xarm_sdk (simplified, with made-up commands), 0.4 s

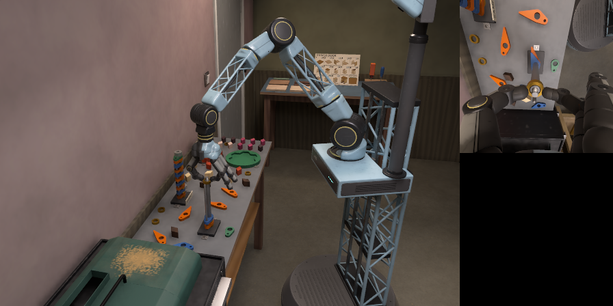R 673 96 240, 0 3 -100, -94 33 1, 23, tips 0 -27 158, 30 106 171, 0 20 160, -30 101 174. Base. Camera 708 1483 1017, -8 -90 -43, -99 10 -2
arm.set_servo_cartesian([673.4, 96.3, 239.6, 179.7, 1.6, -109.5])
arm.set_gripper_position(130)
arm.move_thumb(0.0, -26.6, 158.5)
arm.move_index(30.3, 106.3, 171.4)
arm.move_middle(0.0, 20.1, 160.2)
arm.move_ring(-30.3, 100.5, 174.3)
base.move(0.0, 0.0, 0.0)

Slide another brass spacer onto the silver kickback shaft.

arm.set_servo_cartesian([673.7, 97.0, 208.3, 179.8, 13.6, -109.5])
arm.set_gripper_position(47)
arm.move_thumb(0.0, -15.8, 153.1)
arm.move_index(30.3, 107.9, 170.7)
arm.move_middle(0.0, 5.0, 152.2)
arm.move_ring(-30.3, 100.4, 174.4)
